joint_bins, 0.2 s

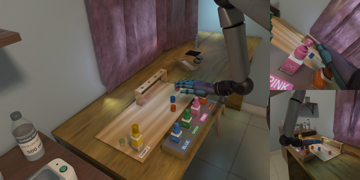R joints 27 75 -6 123 -28 -83 -4, 450 -117 47, 46 0 -89, 89 0 46, 30, tips 56 104 75, 27 144 97, 4 153 102, -17 145 97, -40 123 85. Torso joints 763. Base. Camera 157 647 635, 54 -65 -54, -81 -59 -9

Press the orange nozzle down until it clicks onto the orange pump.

128 130 129 126 129 128 127 78 129 128 128 128 128 128 128 128 128 128 128 128 128 128 128 128 128 128 128
